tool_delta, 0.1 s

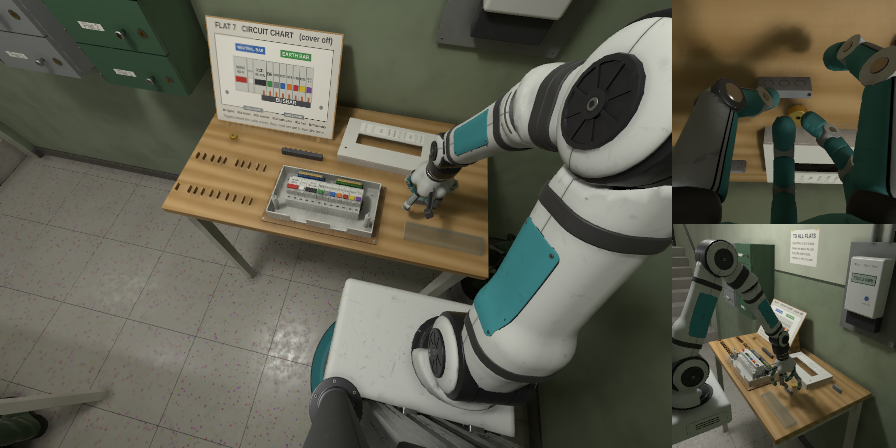R 252 699 445, 6 98 21, -39 -17 90, 18, tips 0 -20 147, 58 -19 147, 14 20 147, 3 -5 123, -61 -20 146. Base. Camera 760, 0 90 44, 100 0 0

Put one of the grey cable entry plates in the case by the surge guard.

R500500500500500500499t500500500i504499499m498497499r491512513l500500500
